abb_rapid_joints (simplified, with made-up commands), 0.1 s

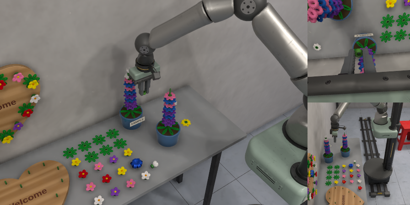R joints -25 44 18 83 -20 52 50, 537 357 233, 7 0 -100, 1 100 0, 15. Torso joints 584. Camera -311 879 1050, 62 -42 -66, -55 -83 1
MoveAbsJ [-24.7,44.1,18.5,83.5,-19.6,52.2,50.1], v10, fine, tool0;
g_MoveTo 14.9;
Set_torso [584.5];

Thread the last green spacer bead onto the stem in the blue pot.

MoveAbsJ [-23.1,38.1,20.5,86.3,-18.6,55.6,52.3], v400, fine, tool0;
g_MoveTo 9.9;
